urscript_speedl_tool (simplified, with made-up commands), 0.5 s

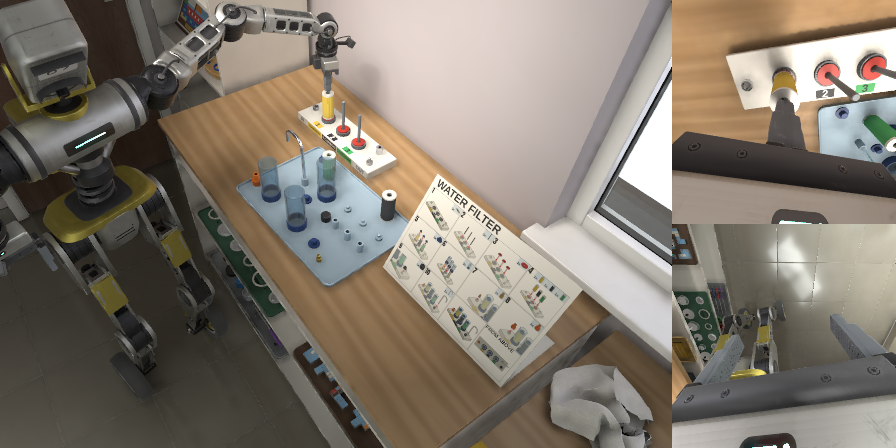R -610 815 581, 0 100 0, -67 0 -74, 110. L -26 945 1461, 1 100 0, 26 0 -97, 0. Base. Camera 1111, 0 74 67, 100 0 0

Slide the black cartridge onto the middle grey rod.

right: speedl(in_tool([0.000, 0.000, 0.000, 0.00, 0.00, 0.00]), a=5)
right: rq_move(0)
left: speedl(in_tool([0.005, 0.036, -0.087, 0.01, 0.02, -0.02]), a=5)
left: rq_move(220)
set_base([0.000, 0.000, 0.000])
